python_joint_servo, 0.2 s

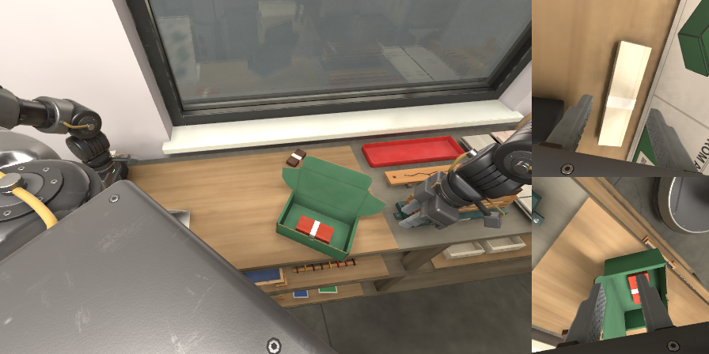R joints 97 11 -114 85 -55 15 -115, 551 -41 214, -5 25 -97, -98 -20 0, 34. L joints 80 96 -126 85 -52 7 35, 170 697 74, -13 -7 -99, -70 -70 14, 59. Torso joints 852. Base. Head 38 52. Camera 110 47 741, 49 38 -78, 61 -79 0
right.servo_j([1.691, 0.192, -1.983, 1.482, -0.951, 0.269, -2.003])
right.gripper.move(0.034)
left.servo_j([1.399, 1.668, -2.204, 1.487, -0.907, 0.125, 0.617])
left.gripper.move(0.059)
torso.move(0.852)
base.move(0.000, 0.000, 0.000)
head.move(0.661, 0.901)

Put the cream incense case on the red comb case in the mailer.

right.servo_j([1.691, 0.192, -1.983, 1.481, -0.951, 0.270, -2.003])
left.servo_j([1.369, 1.643, -2.252, 1.481, -0.820, 0.132, 0.644])
left.gripper.move(0.053)
